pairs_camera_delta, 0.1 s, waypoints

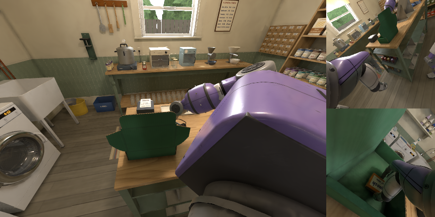R -28 168 609, -1 76 65, -98 12 -16, 30, tips 15 16 124, 15 78 125, 6 44 63, -10 43 56. L -480 310 174, 10 78 61, -44 59 -68, 22, tips 15 -21 124, 15 -73 125, 7 -43 74, -10 -40 66. Base. Head -54 36. Camera 1389, 0 -81 -58

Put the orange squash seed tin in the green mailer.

R: position x=+0 y=+0 z=+0 rotation rx=-0.4 ry=+0.3 rz=+0.5 grip=+2 thumb thumb_x=+0 thumb_y=-2 thumb_z=+0 index index_x=+0 index_y=+3 index_z=+0 middle middle_x=+0 middle_y=+0 middle_z=+0 ring ring_x=+0 ring_y=+0 ring_z=+0 | L: position x=+0 y=+0 z=+0 grip=-1 thumb thumb_x=+0 thumb_y=+0 thumb_z=+0 index index_x=+0 index_y=+0 index_z=+0 middle middle_x=+0 middle_y=-1 middle_z=+0 ring ring_x=-1 ring_y=+0 ring_z=+0 | base forward=+0 left=+0 turn_left=+0.0 | head pan=+0.4 tilt=-0.1
